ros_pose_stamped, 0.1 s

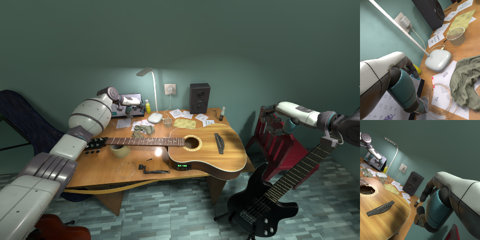R 594 -405 266, 39 19 -90, 87 24 42, 5, tips 24 40 133, 27 76 135, 9 54 93. L 1001 228 65, 18 3 -98, -64 76 -9, 39, tips 22 -16 148, 23 -96 144, 8 -55 93. Base. Head -6 40. Camera 225 -8 638, 76 -8 -64, -10 -99 0
right_pose: {position: {x: 0.5937, y: -0.4049, z: 0.2660}, orientation: {x: 0.583, y: 0.782, z: 0.196, w: 0.101}}
right_gripper: {position: 0.0047}
right_thumb: {thumb_x: 0.0240, thumb_y: 0.0401, thumb_z: 0.1333}
right_index: {index_x: 0.0266, index_y: 0.0760, index_z: 0.1351}
right_middle: {middle_x: 0.0086, middle_y: 0.0544, middle_z: 0.0932}
left_pose: {position: {x: 1.0011, y: 0.2279, z: 0.0654}, orientation: {x: -0.345, y: 0.934, z: -0.016, w: 0.092}}
left_gripper: {position: 0.0388}
left_thumb: {thumb_x: 0.0222, thumb_y: -0.0162, thumb_z: 0.1477}
left_index: {index_x: 0.0229, index_y: -0.0961, index_z: 0.1437}
left_middle: {middle_x: 0.0080, middle_y: -0.0546, middle_z: 0.0931}
base: {forward: 0.0000, left: 0.0000, turn_left: 0.000}
head: {pan: -0.100, tilt: 0.700}

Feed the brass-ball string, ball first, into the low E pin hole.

right_pose: {position: {x: 0.5937, y: -0.4049, z: 0.2659}, orientation: {x: 0.583, y: 0.782, z: 0.196, w: 0.101}}
right_gripper: {position: 0.0049}
right_thumb: {thumb_x: 0.0239, thumb_y: 0.0403, thumb_z: 0.1333}
right_index: {index_x: 0.0267, index_y: 0.0763, index_z: 0.1351}
right_middle: {middle_x: 0.0085, middle_y: 0.0538, middle_z: 0.0930}
left_pose: {position: {x: 1.0023, y: 0.2284, z: 0.0440}, orientation: {x: -0.345, y: 0.933, z: -0.018, w: 0.098}}
left_gripper: {position: 0.0281}
left_thumb: {thumb_x: 0.0243, thumb_y: -0.0241, thumb_z: 0.1330}
left_index: {index_x: 0.0249, index_y: -0.0872, index_z: 0.1347}
left_middle: {middle_x: 0.0080, middle_y: -0.0547, middle_z: 0.0931}
base: {forward: 0.0002, left: -0.0001, turn_left: 0.000}
head: {pan: -0.101, tilt: 0.700}
